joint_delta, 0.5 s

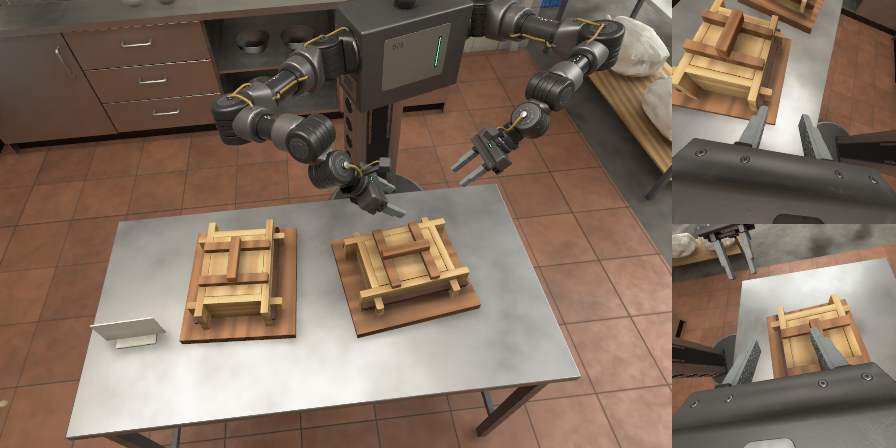R joints 104 59 -88 96 -63 37 -118, 552 -286 1051, 12 71 -70, 99 -17 0, 70. L joints 102 18 -97 96 -40 23 -98, 512 -64 1001, -12 -69 -71, -99 17 1, 44. Torso joints 660. Base. Camera 1114 -653 1849, -56 21 -80, 40 92 -3

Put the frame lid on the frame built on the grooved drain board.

R504501502503496504502500 B500500500
